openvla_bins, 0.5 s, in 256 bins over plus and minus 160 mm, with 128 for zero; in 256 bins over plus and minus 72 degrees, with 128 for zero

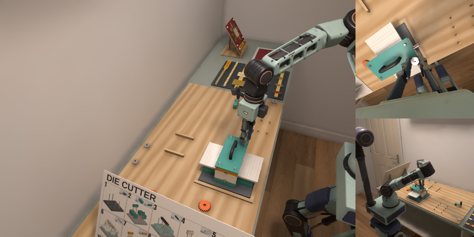R 259 71 954, 4 76 65, 64 -52 57, 24. Base. Camera 1657, -4 -76 -65

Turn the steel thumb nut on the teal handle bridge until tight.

128 128 128 129 142 140 1 128 128 128
